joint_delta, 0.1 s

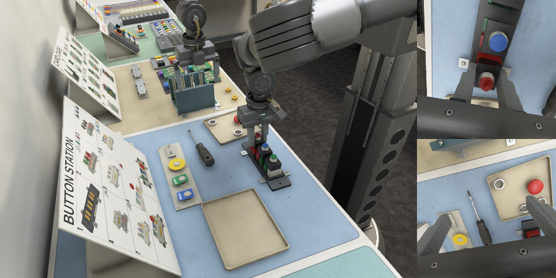R joints 106 24 -125 115 -58 2 -89, 467 -196 171, 0 0 -100, -100 7 0, 110. L joints 83 -3 -117 106 -65 -13 103, 370 16 53, 0 0 -100, 100 -7 0, 29. Torso joints 860. Base. Camera 723 616 617, -25 -74 -62, -92 37 -8

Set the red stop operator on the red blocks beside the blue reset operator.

L500500500499500501499517
